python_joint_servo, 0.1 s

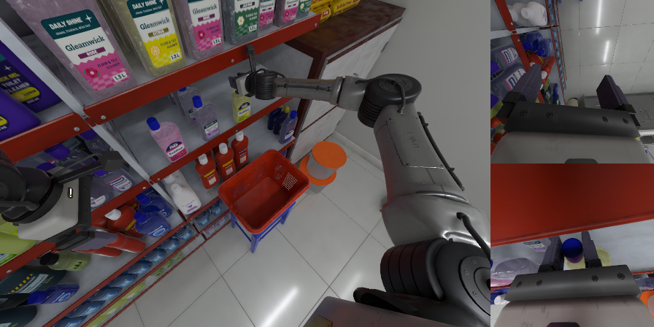R joints 90 58 -103 83 23 -26 -103, 730 -436 570, 94 -2 -34, -2 -100 0, 32. L joints 99 36 -83 109 -75 91 -29, 466 100 643, -3 -15 -99, -97 25 -1, 94. Torso joints 553. Base. Camera 213 -45 979, 41 -35 -84, -65 -76 0
right.servo_j([1.579, 1.011, -1.792, 1.441, 0.393, -0.452, -1.806])
right.gripper.move(0.032)
left.servo_j([1.735, 0.622, -1.454, 1.906, -1.309, 1.591, -0.509])
left.gripper.move(0.094)
torso.move(0.553)
base.move(0.000, 0.000, 0.000)

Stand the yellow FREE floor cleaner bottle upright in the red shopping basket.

right.servo_j([1.604, 1.012, -1.806, 1.444, 0.424, -0.455, -1.826])
right.gripper.move(0.000)
left.servo_j([1.735, 0.621, -1.454, 1.905, -1.309, 1.590, -0.509])
